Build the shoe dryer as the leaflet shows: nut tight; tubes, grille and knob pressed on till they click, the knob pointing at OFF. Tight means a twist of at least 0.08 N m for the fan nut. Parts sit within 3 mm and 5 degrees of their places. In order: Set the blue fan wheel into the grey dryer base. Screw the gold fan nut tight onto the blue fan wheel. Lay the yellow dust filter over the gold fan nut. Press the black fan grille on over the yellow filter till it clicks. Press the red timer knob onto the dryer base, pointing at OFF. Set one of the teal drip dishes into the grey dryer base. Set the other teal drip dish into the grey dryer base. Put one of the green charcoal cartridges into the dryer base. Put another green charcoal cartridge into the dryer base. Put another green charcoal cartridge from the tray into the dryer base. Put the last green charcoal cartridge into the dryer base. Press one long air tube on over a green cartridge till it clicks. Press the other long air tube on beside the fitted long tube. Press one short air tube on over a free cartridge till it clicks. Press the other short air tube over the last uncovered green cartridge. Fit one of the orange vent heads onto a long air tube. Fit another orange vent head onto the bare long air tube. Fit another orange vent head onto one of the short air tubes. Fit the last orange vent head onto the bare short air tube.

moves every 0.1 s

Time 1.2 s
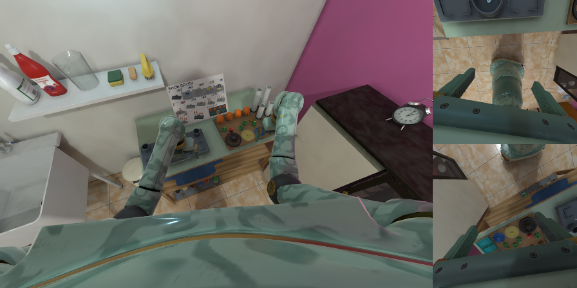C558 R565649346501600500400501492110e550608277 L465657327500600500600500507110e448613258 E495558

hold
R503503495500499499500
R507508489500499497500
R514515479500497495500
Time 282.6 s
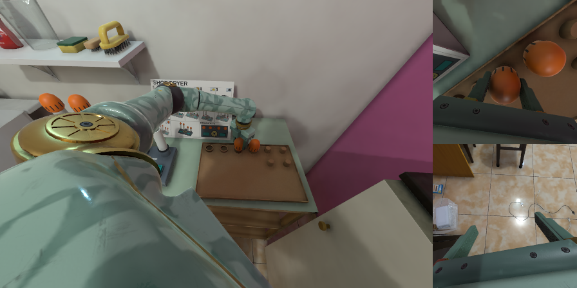C549 R525725099496580441403484485110e523614160 L532643374501600500563500422052e466566352 E550549

L497464501500499501500
L488460499500497501500
L477460498500494501500
L465462498500491501500
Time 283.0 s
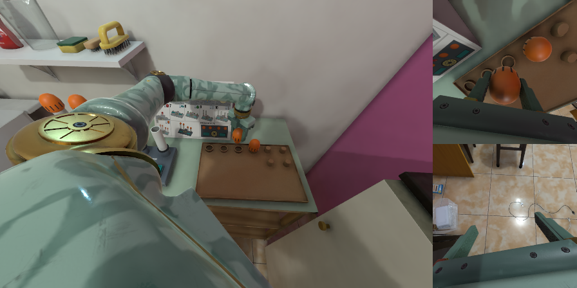C549 R525725100496580441403484485110e523614160 L527628374500600501566500425052e459558354 E550549

L458465497500489501500
L454468496501488502500
L453470496501488502500
L452471496500487502500
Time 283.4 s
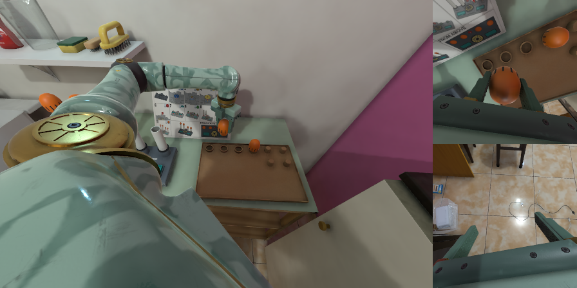C549 R525725100496580441403484485110e523614160 L509614373499600503577503437052e441550352 E550549

L451472496500487502500
L450474497500487502500
L449476497501487502500
L448478496501487502500
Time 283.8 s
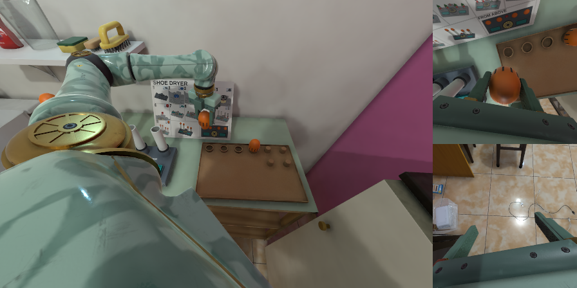C549 R525725100496580441403484485110e523614160 L489603372497600503588504452052e423544345 E550549

L447480495500486503500
L446482495500486503500
L446485496500486502500e465493468
L445488496500486502500
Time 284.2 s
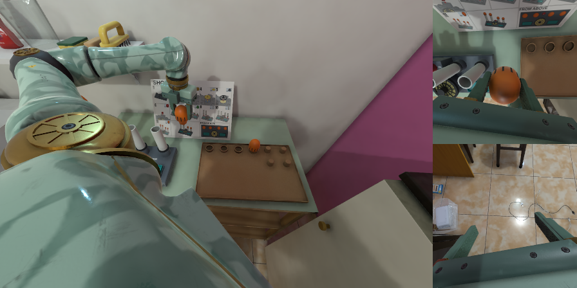C549 R525725099496580441403484485110e523614160 L469596370493600503594507468052e407540333 E550549

L445491496500485502500
L444494495500485503500
L444497495500485503500e477496465
L444499495500486503500e480499466
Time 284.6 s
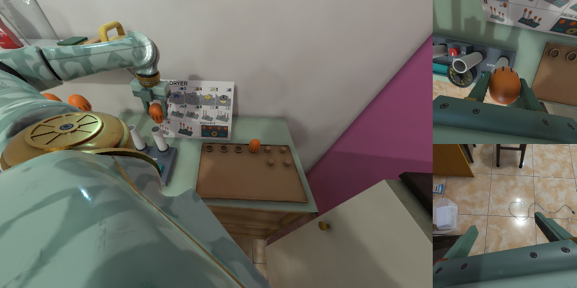C549 R525725100496580441403484485110e523614160 L443593368490599501599510491052e396537318 E550549

L445501495500486502500e483499467
L447502495500486503500e486498469
L451502496500487503500e490499475
L463501497500490502500e493500482
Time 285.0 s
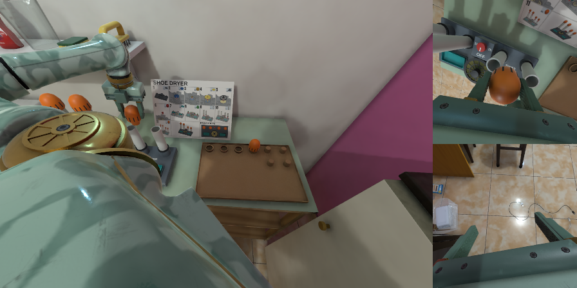C549 R526725100496580441403484485110e523614160 L421594366487599499599513510052e390537305 E550549

L475500498500494501500
L488500499500497501500
hold
L500500500
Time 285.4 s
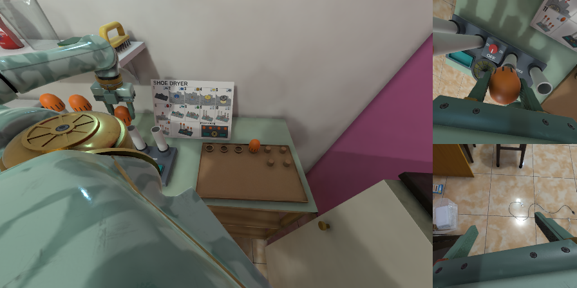C549 R526725100496580441403484485110e524615160 L415594365486599498598514516052e389537302 E550549

hold
hold
L501502500
L501504501
L501505501501500499500
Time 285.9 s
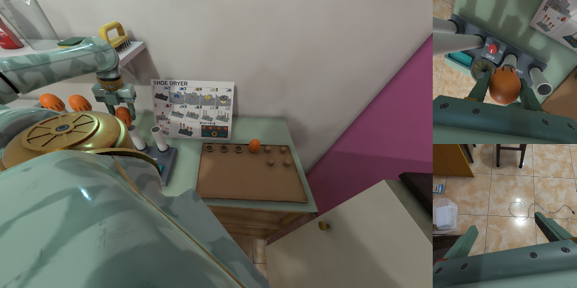C549 R526725100496580441403484485110e524615160 L415596365486599498598514516052e389537303 E550549

L500505501
L500505500
L500506500
L500506500
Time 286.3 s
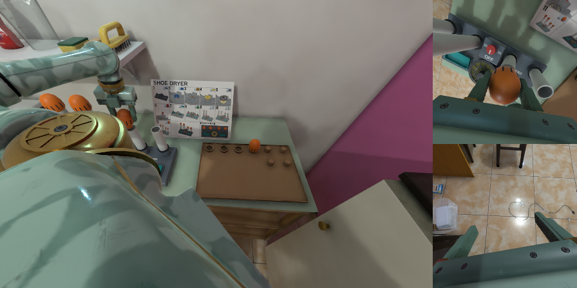C549 R526725100496580441403484485110e524615160 L415598366487599499598513516052e389539302 E550549

L500505500
L501505500
L502504500
L503502501
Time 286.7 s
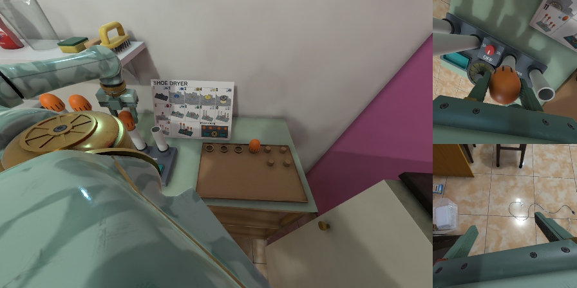C549 R526725100496580441403484485110e524615160 L415600366487599499598513516052e389539303 E550549

L503501501500500499500
L503500500501500498500
L502500500501500496500e498508494
L501501500501500493500
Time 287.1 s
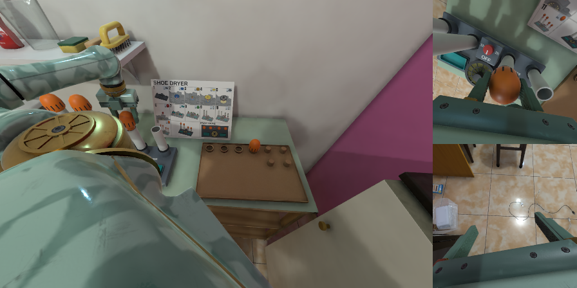C549 R526725100496580441403484485110e523614160 L416600366490600500598510517052e389540302 E550549

L500502500501500492500
L499503500501500492500
L499504500501500494500
L499504500501500496500
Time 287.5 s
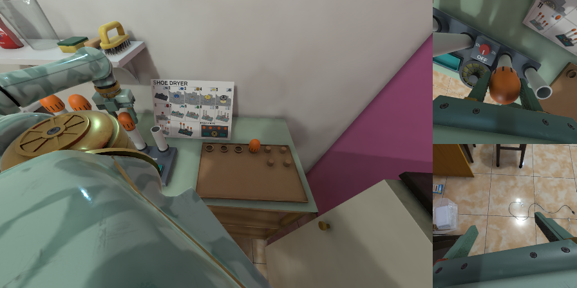C549 R525725100496580441403484485110e523614160 L415602366500600501599500517052e388543299 E550549

L500504500
L500504500
L500504500
L500504500
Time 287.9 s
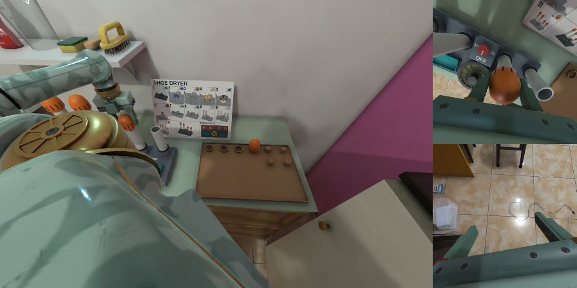C549 R525725100496580441403484485110e523614160 L415604366501600501599499517052e388545298 E550549

L500504500
L500505500
L500504500
hold
hold
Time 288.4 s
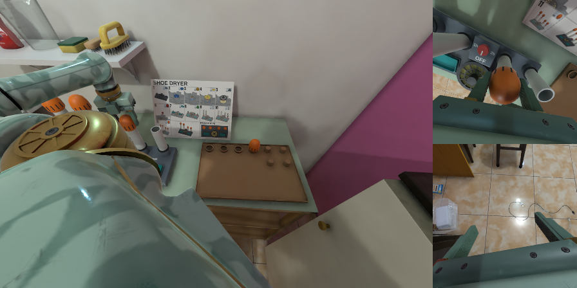C549 R525725100496580441403484485110e523614161 L415605366501600501599499517052e388545299 E550549

L500500500
hold
hold
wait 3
L500500500500500500516
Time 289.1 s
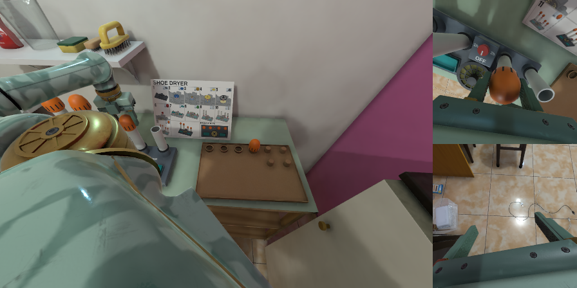C549 R525725100496580441403484485110e523614160 L415604366501600501599499517052e388545298 E550549

hold
hold
hold
L500495500
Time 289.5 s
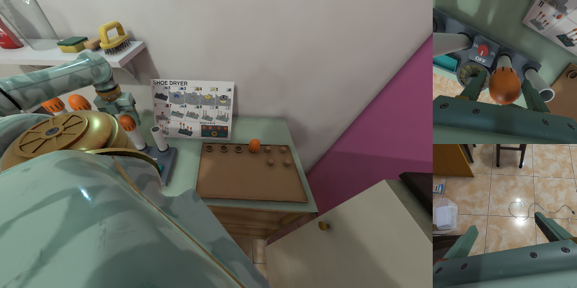C549 R525725100496580441403484485110e523614160 L415604366501600501599499517068e388545298 E550549

L500487500
L500476500
L501466500e500485500
L507463500500501500500e501484502
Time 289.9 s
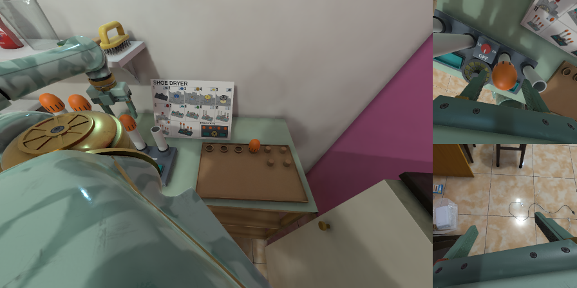C549 R525725100496580441403484485110e523614160 L415593366501600501599499517068e388540298 E550549

L518465501500502500500e503483508
L532475502499504500500e506485516
L545488502499505500500e509489524
L553498502500505500500e512495530
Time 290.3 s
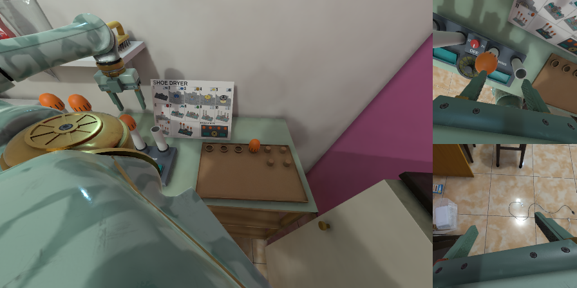C549 R525725100496580441403484485110e523614160 L430585366500600501599500511068e390534304 E550549

L555501503500506500500e513498532
L555503503500506500500e516501535
L554505502500506500500e519503536
L555506502500506499500e523505537
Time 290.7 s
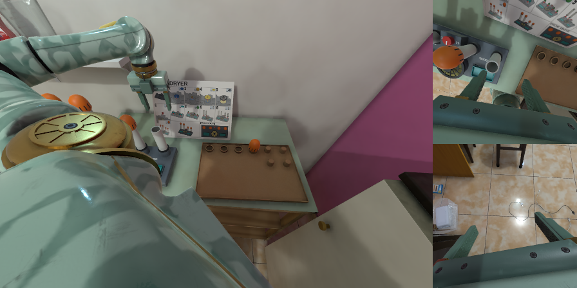C549 R526725100496580441403484485110e523615160 L452586367500600501600500502068e397534318 E550549

L554508502500506499500e525509537
L553510503500506499500
L553511503500505500500
L553514502500505500500
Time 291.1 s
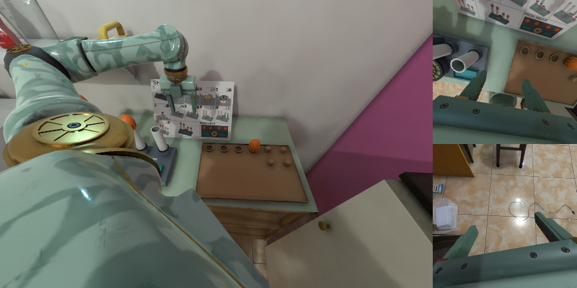C549 R526725100496580441403484485110e523614160 L475591369500600500600500494068e409538334 E550549

L552516502500506500500
L551517503500506499500
L551518503500506499500
L550521502500505500500
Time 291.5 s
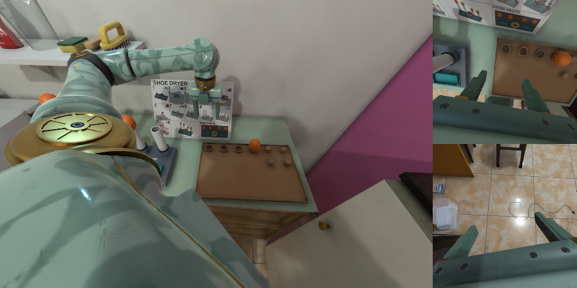C549 R526725100496580441403484485110e523614160 L497598370500600500599500486068e426545346 E550549

L549523502501505500500
L548525503501505499500
L547526503500505499500
L546527503500505499500
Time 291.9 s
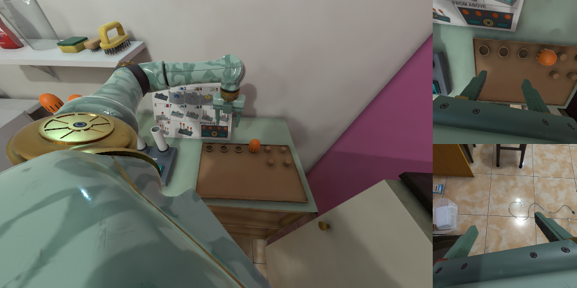C549 R525725100496580441403484485110e523614160 L517609370500600499598500479068e444553353 E550549

L546527503501506500500
L546528503501505500500
L546529502501505499500
L545528503501505499500
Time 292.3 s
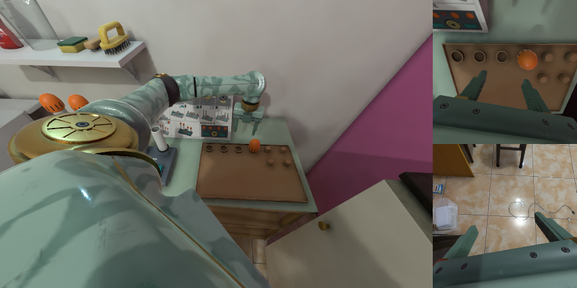C549 R525725100496580441403484485110e523614160 L536621371500600500596500472068e464561354 E550549

L542527503501505499500
L535523503501504500500
L525517503501503500500
L514509503
